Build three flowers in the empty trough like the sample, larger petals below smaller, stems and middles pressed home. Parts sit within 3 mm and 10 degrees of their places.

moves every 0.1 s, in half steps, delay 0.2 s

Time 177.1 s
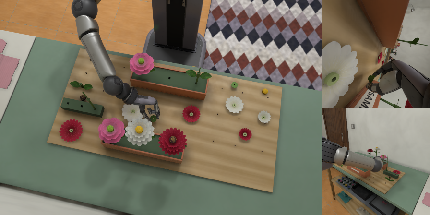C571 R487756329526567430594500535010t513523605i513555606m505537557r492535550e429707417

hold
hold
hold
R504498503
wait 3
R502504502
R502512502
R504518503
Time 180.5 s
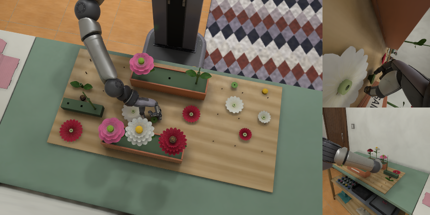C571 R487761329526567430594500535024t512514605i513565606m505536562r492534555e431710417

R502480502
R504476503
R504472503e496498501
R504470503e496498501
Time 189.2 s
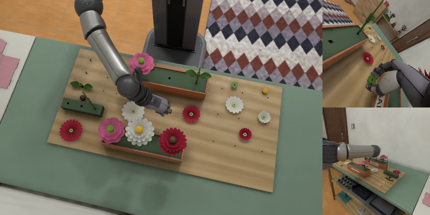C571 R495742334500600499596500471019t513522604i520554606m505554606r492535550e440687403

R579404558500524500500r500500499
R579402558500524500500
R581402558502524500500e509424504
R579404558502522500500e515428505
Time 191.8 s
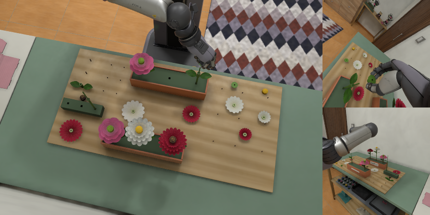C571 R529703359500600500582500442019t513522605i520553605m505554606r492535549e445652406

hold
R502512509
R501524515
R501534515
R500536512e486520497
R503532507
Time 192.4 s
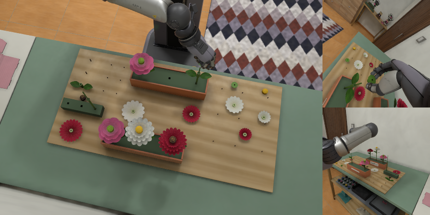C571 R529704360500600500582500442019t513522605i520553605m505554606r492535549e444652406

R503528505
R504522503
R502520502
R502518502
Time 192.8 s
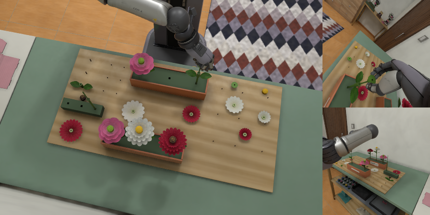C571 R529710361500600500582500442019t513522605i520553605m505554606r492535549e444654405

R502522502
R504528503
R504534503
R504540501
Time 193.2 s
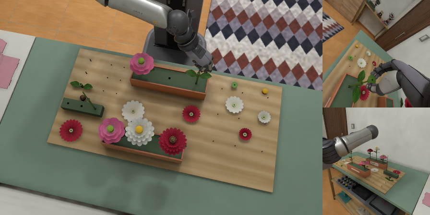C571 R529714361500600500582500442019t513522605i520553605m505554606r492535549e444655405

R504542501
R502534502e493524497
R504522503
R502510502
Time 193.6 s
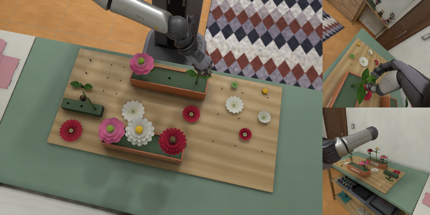C571 R529719361500600500582500442019t513522605i520553605m505554606r492535549e445657404

hold
hold
Rt501506498i500498499m499496498
Rt501500500i500507500m500500499r500500501
Rt498482501i502527499m500513500r500499511
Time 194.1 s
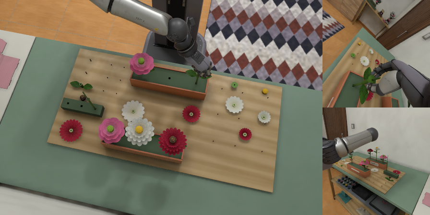C571 R529722361500600500582500442019t513522605i520553605m505554606r492535549e444659403

Rt499462496i500545492m500538496r498515538
Rt498454487i498542488m498550488r496556544
Rt500465484i496530485m498537488r496571526
Rt500482488r500559499
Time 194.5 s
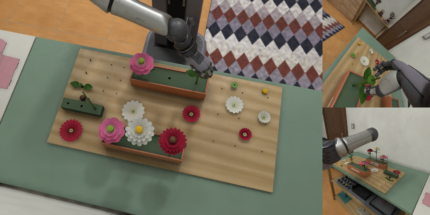C571 R529722361500600500582500442058t512504606i521580604m505570606r491534566e444659403

Rm500509494r502528490
Rt501497497r502511494
R504498503t500502502i500496504m500496504r500498503
R504480503t500509507i500488509m500488509r500489509
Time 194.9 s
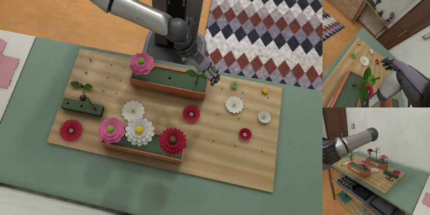C571 R529722361500600500582500442080t512470591i518610590m503607593r489606590e444659403

R502460502t500511508i500487509
R498436500500502500500t500509506i500494504m500494503r500494504
R488424498500504500500t500504503i501500500m499500500r500497501e476478518
R456428486500512500500t500497497i500499500m500499500e458482527
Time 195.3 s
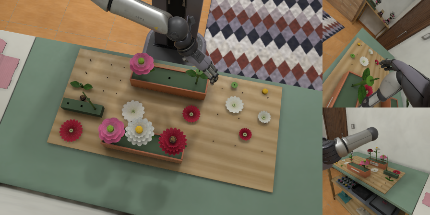C571 R529719361500600500582500442080t513477596i517600597m504600599r490600596e444658404

R419442475500518500500t500494496i500498502m500499501e438490535
R391458465500524500500t500501500e427498541
R379472461500528500500m500499501e426502545
R377478460500532502500t500504503e432504546
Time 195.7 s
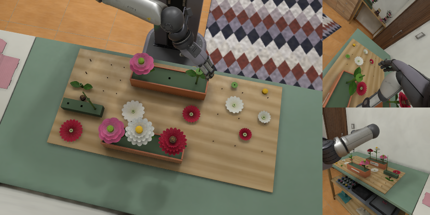C571 R522707359500600500578500438080t513477596i518598599m503598600r490597598e439653408

R377482460500534502500i500498500e438508545
R377482460500536502500t500503501i500496501m500498501e445508543
R375482460500538500500t500501500i500500499m500500501e452508540
R376480458500540500500i500502500m500501500e458506537
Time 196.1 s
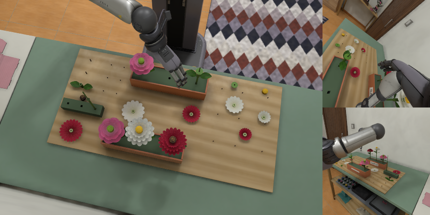C571 R501703352500600500566500425080t513481599i518596600m503597601r490597598e428653415

R377480460500542500500e465506534
R377482460500544502500e472506529
R377482460500544502500e477506524
R376486458500544502500e483508517
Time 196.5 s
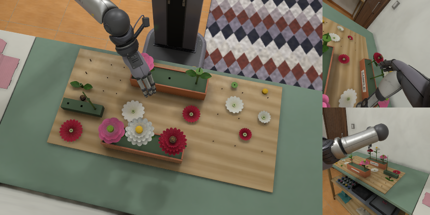C571 R479699344500600500547500412080t513482599i518597600m503597601r490597598e421653422

R376492458500546500500e486510512
R375500460500546500500e491512504
R377510460500546500500e494514499
R377522460500544502500e498522491
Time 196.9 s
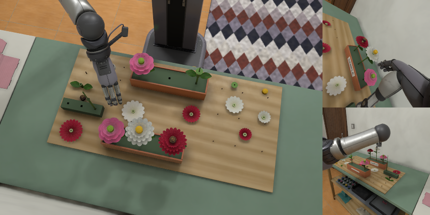C571 R457697336500600500522500402080t513482599i518597600m503597601r490597598e417654426

R381534461500544502500
R387550464500544502500
R395564466500544502500
R406582470500542502500
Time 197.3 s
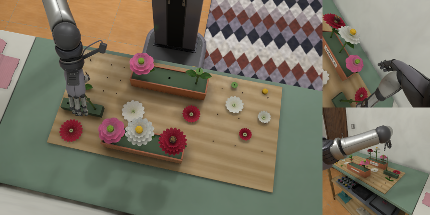C571 R436700329500600501495501400080t513482599i518597600m503597601r490597598e417656425

R417596474500540502500
R433608479500538502500
R446616484500536502500e524566462
R461624491498532502500
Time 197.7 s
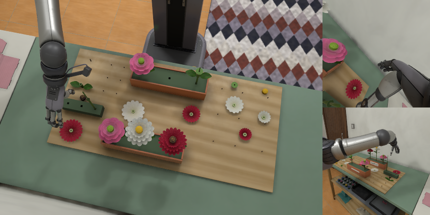C571 R418713323500600501470501405080t513482599i518597600m503598601r490597598e419661420

R472628495498530500500
R482622499498524500500
R492608500500520500500
R498584502500514502500
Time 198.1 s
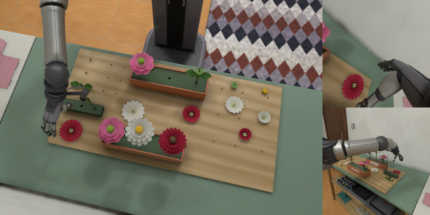C571 R409734320500600501452501413080t513482599i518597600m503598601r490597598e423671414

R501558504500510502500
R503532507
R505516505
hold
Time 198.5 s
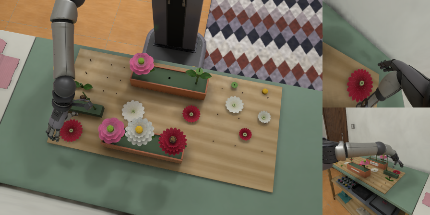C571 R408750319500600501443501418080t513482599i518597600m503598601r490597598e428680410

R505500505
hold
hold
hold
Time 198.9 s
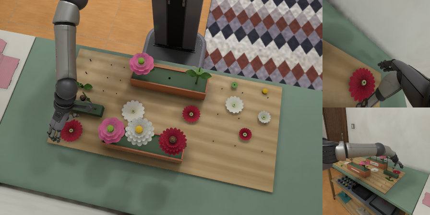C571 R408753319500600501442501418080t513482599i518597600m503598601r490597598e429681409

hold
R504496509
hold
hold
R505496507
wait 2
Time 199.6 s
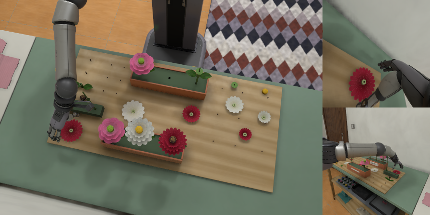C571 R408752319500600501442501418080t513482599i518597600m503598601r490597598e428680410

hold
R505510505
R506524503
R506540503
R505546505
R505542505
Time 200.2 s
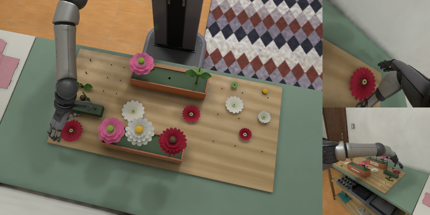C571 R408754319500600501442501418080t513482599i518597600m503598601r490597598e429682409

R505532507500500500500
R507518507
R507508507
hold
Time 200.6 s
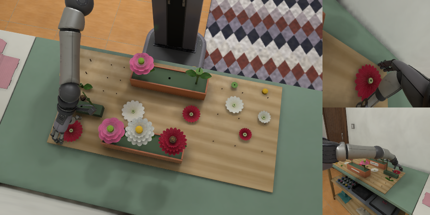C571 R408761319500600501442501418080t513482599i518597600m503598601r490597598e432687408

hold
hold
Rt500503502i500494503m500495502r500498502
Rt500504503i500492504m500494503r500497502
Ri500492504r500496503
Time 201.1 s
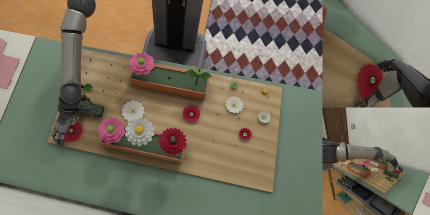C571 R408763319500600501442501418080t513482599i518597600m503598601r490597598e433689407

Rt500504502i500494502m500494502r500496503
Rt500507503i500495502m500494502r500495502
Ri500497501m500494502r500494501
Rt500501501i500497501r500494501
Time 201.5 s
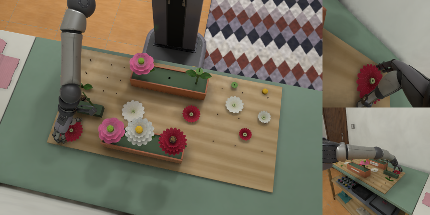C571 R408762319500600501442500418080t513486602i518588604m503594603r490593601e433688407

Ri500499500m500494501r500494500
Rr500494500
Rr500495500
R506500509t500504501i500497501m500499500r500499500
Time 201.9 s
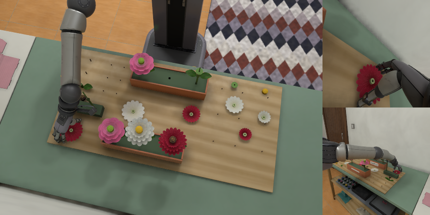C571 R408762319500600500442500418080t512488603i518587605m503592604r490586602e433688407

Rt500506502i500495501r500501500
Rm500498501
Ri500496501
R506498509m500497501
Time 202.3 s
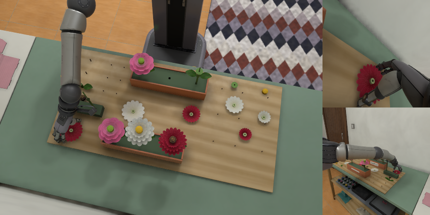C571 R408762319500600500442500418080t513489603i518586605m503592604r490582602e433688407

R506488509t500505501i500496501m500496501r500499500
R504478509
R504460509500498500500e482486509
R505448507500496500500t500506502i500494501m500498501r500498500
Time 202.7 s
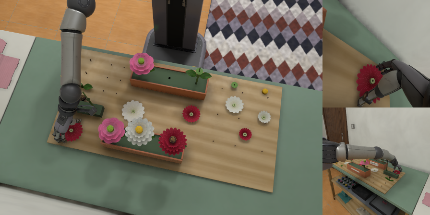C571 R408762319500600501442501418080t513491604i518586605m503591605r490583602e432688408

R507434507498492500500t500507502i499493501m500497500r500497500
R507424505500490500500
R509410506500486500500
R513398507500484500500
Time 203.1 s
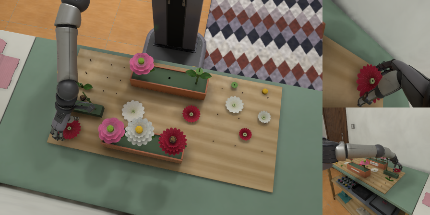C571 R408755319500600501444501417080t512491604i518584605m503587606r490581602e428683410

R515386509498480500500e470452527
R520376510500478500500e476450528
R524370511500474500500e481452527
R532366512500472500500e485454524
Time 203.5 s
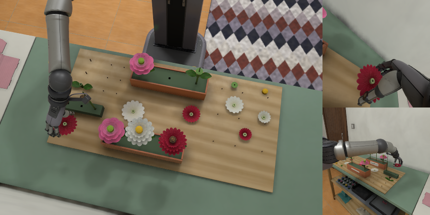C571 R409738319500600500452500412079t513492604i517583605m503585605r490580602e423673413

R540366514500470500500e490456522
R546368517500468500500e492462521
R555372519500466500500
R565378521500464500500
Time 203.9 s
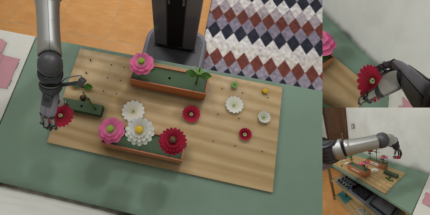C571 R412719320500600500464500407078t513493604i517582605m503585605r490580602e420663419

R577386523500464500500t499505501i501495500r500498500
R587392527500462500500
R598404531500462500500
R606416532500462500500e509476504
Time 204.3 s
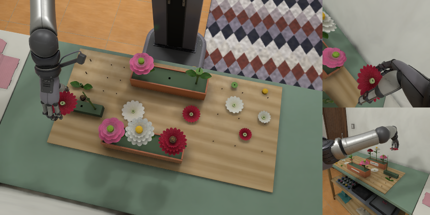C571 R423695324500600500487500401077t512493604i517581605m503585605r490579602e419655422

R615430536500462500500e510480502
R623444538500462500500e511486498
R629458539500460500500e511488494
R633472539500460500500t501505501i499497501e514490490
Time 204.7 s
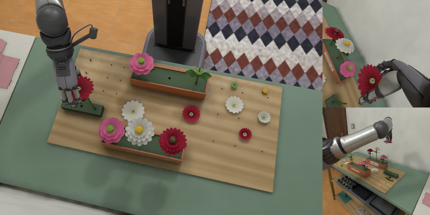C571 R440679329500600500509500400076t512494604i518580605m503585605r490578602e421649424

R633482539500460500500t502506501i499496501m500499500r500499500e517492487
R635492540500462500500e519494485
R635498540500464498500e522496480
R637500540500464498500e527498477
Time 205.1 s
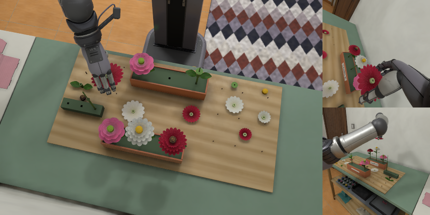C571 R462673335500600499533499405076t512495605i518581605m503585605r490578602e423646423

R637504540500464498500e532498473
R637506540500464500500e536498470
R635510540500466500500t499504501i500495501e541500467
R633516539500468500500e543502467
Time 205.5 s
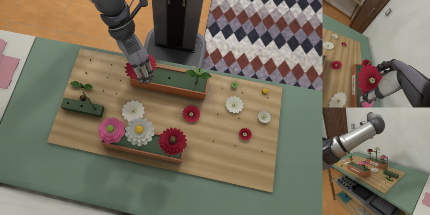C571 R482673341500600499550499413074t513495605i517581605m503584605r490578602e429645420

R631530539500470500500e545506466
R627542538500472500500e548510464
R617560537500474500500e544520463
R602576532500476498500
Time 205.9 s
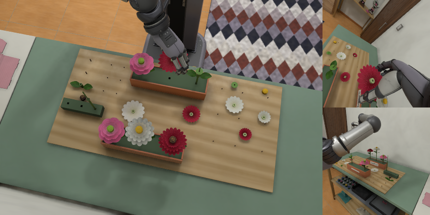C571 R508676349500600499568499427074t512495605i518579606m503584605r490578602e437644414

R577584523500480498500
R554584516500484500500
R530572514500488500500
R516558511
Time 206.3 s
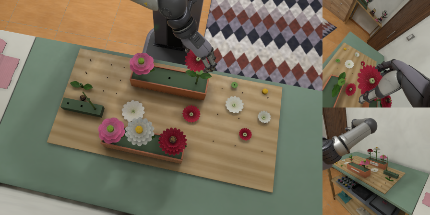C571 R524686354500600500577500436074t512495605i518579606m503584605r490578602e445647408

R509540508500496500500
R506524501
R504512499
R504506499
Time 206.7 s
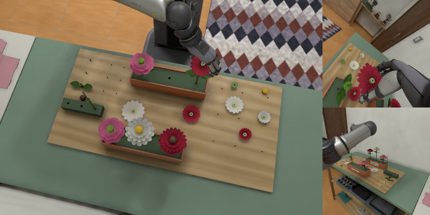C571 R529698356500600500581500442074t512495605i518579606m503584605r490578602e446650406

R502504500
hold
hold
R504502501
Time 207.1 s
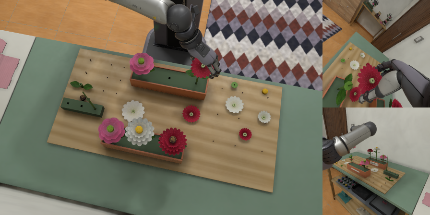C571 R529700355500600500581500442073t512496605i518579606m503584605r490578602e447650406

Re490514498
hold
hold
hold
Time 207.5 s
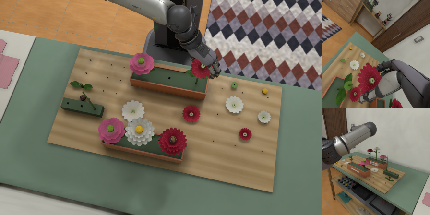C571 R529700355500600500581500442073t512496605i518579606m503584605r490578602e447651406

hold
hold
hold
R502502500
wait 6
R502508513
R502518523
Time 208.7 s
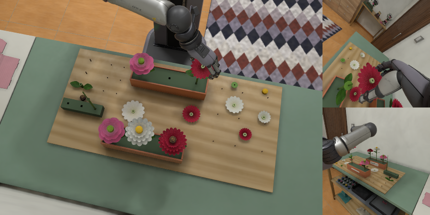C571 R529700355500600500581500442073t512496605i518579606m503584605r490578602e447652405

R502530535
R503542539
R502550531
R503554519
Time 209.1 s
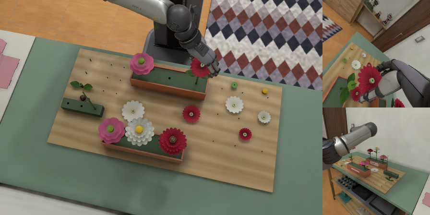C571 R529703358500600500581500442073t512496605i518579606m503584605r490578602e445651406

R502542509e489522496
R503528505
R504514503
R502508502
